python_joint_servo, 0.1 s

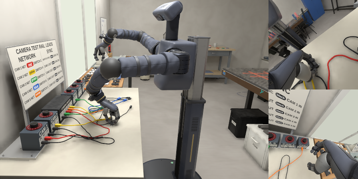R joints 134 70 -119 119 -108 86 -98, 497 -358 297, 4 5 -100, 82 -58 0, 33, tips 15 23 124, 24 71 125, 7 71 125, -10 40 66, -21 39 60. L joints 90 20 -121 89 -58 82 53, 400 122 14, 1 7 -100, 99 -11 0, 9, tips 16 -38 122, 23 -62 124, 6 -60 124, -10 -40 62, -21 -39 56. Torso joints 677. Base. Camera 352 1142 544, -8 -95 -31, -100 8 1
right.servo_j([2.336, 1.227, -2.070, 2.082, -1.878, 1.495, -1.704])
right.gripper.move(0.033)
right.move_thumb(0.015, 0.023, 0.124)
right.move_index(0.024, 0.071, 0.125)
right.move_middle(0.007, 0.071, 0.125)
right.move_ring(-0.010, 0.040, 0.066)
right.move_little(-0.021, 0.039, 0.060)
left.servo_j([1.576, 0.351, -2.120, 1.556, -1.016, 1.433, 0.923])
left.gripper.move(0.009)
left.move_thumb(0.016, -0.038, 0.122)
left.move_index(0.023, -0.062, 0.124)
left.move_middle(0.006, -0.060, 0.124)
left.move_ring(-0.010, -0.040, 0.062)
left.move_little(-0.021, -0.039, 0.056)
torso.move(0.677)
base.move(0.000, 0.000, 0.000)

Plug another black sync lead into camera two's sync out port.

right.servo_j([2.335, 1.227, -2.070, 2.081, -1.878, 1.494, -1.704])
right.gripper.move(0.034)
right.move_thumb(0.015, 0.022, 0.124)
right.move_index(0.023, 0.071, 0.125)
right.move_little(-0.021, 0.039, 0.059)
left.servo_j([1.575, 0.351, -2.121, 1.554, -1.017, 1.432, 0.922])
left.gripper.move(0.000)
left.move_thumb(0.016, -0.042, 0.121)
left.move_index(0.023, -0.059, 0.124)
left.move_middle(0.006, -0.057, 0.123)
left.move_ring(-0.010, -0.040, 0.060)
left.move_little(-0.021, -0.039, 0.054)
base.move(0.000, 0.000, -0.001)
